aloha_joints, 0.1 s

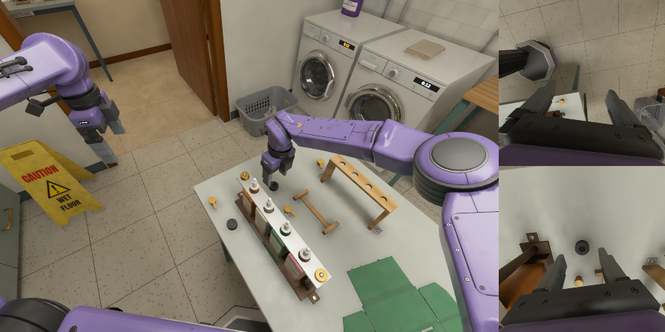R joints 101 8 59 71 89 79 -12, 556 -17 67, 0 0 -100, 71 -70 0, 61. L joints 151 69 36 103 -35 -111 -12, 465 402 256, 0 0 -100, 95 31 0, 93. Torso joints 800. Base. Camera 125 11 650, 62 8 -78, 13 -99 0
[2.640, 1.208, 0.626, 1.790, -0.611, -1.945, -0.201, 0.99, 1.764, 0.138, 1.036, 1.241, 1.556, 1.380, -0.214, 0.65, 0.800, 0.000, 0.000, 0.000]

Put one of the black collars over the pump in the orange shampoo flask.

[2.640, 1.209, 0.626, 1.790, -0.611, -1.945, -0.201, 0.99, 1.698, 0.127, 1.019, 1.220, 1.529, 1.315, -0.172, 0.54, 0.800, 0.000, 0.000, 0.000]
